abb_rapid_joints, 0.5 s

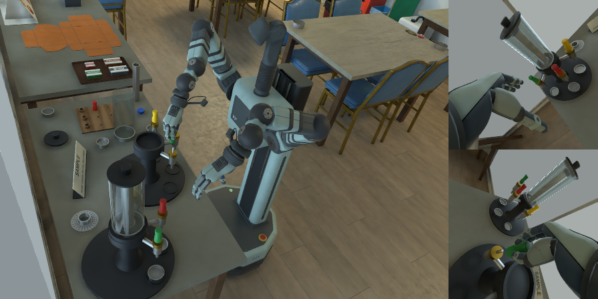R joints 150 10 57 102 33 -22 -24, 464 52 1042, 0 0 -100, 77 64 0, 13, tips 12 26 104, 20 50 105, 5 53 105, -8 37 47. L joints 169 41 27 79 64 -34 -58, 501 401 1140, 0 -1 -100, -100 -6 0, 81, tips 13 10 103, 18 -89 104, 3 -89 105, -11 -90 102. Torso joints 624. Base. Camera 918 996 1939, -45 -60 -66, -87 47 16
T_ROB_R: MoveAbsJ [150.4,9.9,57.2,102.0,33.0,-21.6,-23.5], vmax, fine, tool0;
T_ROB_R: g_MoveTo 12.5;
T_ROB_R: Set_thumb [12.2,26.3,104.3];
T_ROB_R: Set_index [20.1,50.0,105.0];
T_ROB_R: Set_middle [5.4,52.9,105.4];
T_ROB_R: Set_ring [-8.4,36.6,46.8];
T_ROB_L: MoveAbsJ [168.6,41.1,26.8,79.4,64.0,-33.9,-58.1], vmax, fine, tool0;
T_ROB_L: g_MoveTo 80.6;
T_ROB_L: Set_thumb [12.6,10.3,103.3];
T_ROB_L: Set_index [17.8,-89.0,104.3];
T_ROB_L: Set_middle [3.4,-89.5,105.3];
T_ROB_L: Set_ring [-10.6,-90.1,102.1];
Set_torso [624.4];
Set_base [0.0,0.0,0.0];

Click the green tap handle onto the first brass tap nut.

T_ROB_R: MoveAbsJ [148.8,8.7,57.3,103.8,32.0,-18.2,-22.3], vmax, fine, tool0;
T_ROB_R: g_MoveTo 0.0;
T_ROB_R: Set_thumb [13.3,37.3,100.5];
T_ROB_R: Set_index [19.0,44.5,103.2];
T_ROB_R: Set_middle [5.1,45.9,102.5];
T_ROB_R: Set_ring [-8.4,36.7,46.8];
Set_base [0.2,0.1,0.0];
